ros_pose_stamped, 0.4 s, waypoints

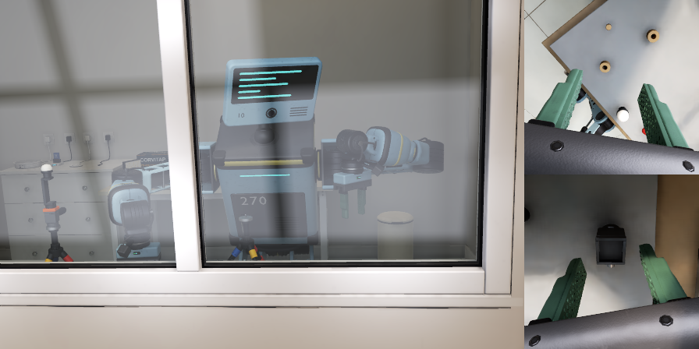R 649 -296 86, -1 0 -100, 13 -99 0, 54. L 432 287 235, 0 0 -100, 68 -74 0, 56. Base. Camera 2051 221 643, -98 -12 -17, -11 99 -4
right_pose: {position: {x: 0.6491, y: -0.2955, z: 0.0865}, orientation: {x: -0.998, y: -0.066, z: 0.003, w: 0.000}}
right_gripper: {position: 0.0535}
left_pose: {position: {x: 0.4319, y: 0.2867, z: 0.2353}, orientation: {x: -0.932, y: -0.363, z: 0.001, w: 0.002}}
left_gripper: {position: 0.0557}
base: {forward: 0.0000, left: 0.0000, turn_left: 0.000}

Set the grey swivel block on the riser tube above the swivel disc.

right_pose: {position: {x: 0.6501, y: -0.2954, z: 0.0759}, orientation: {x: -0.999, y: 0.037, z: 0.003, w: 0.000}}
left_pose: {position: {x: 0.4319, y: 0.2866, z: 0.2353}, orientation: {x: -0.932, y: -0.363, z: 0.001, w: 0.002}}
